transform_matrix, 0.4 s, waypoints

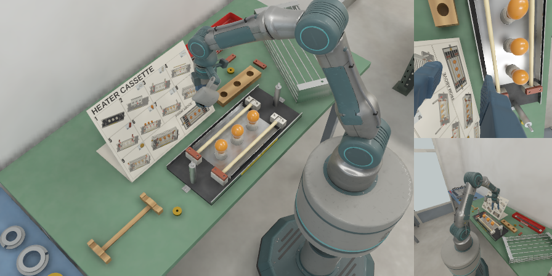R 520 155 167, -8 4 -100, -89 44 9, 64. Base. Camera -171 858 1347, 41 -41 -82, -72 -69 -2
matrix: -0.441 -0.894 -0.081 0.520 -0.897 0.439 0.041 0.155 -0.001 0.091 -0.996 0.167; gripper: 0.064
base: 0.000 0.000 0.000

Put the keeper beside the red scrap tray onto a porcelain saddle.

matrix: -0.797 -0.603 -0.041 0.598 -0.604 0.794 0.069 0.031 -0.009 0.080 -0.997 0.173
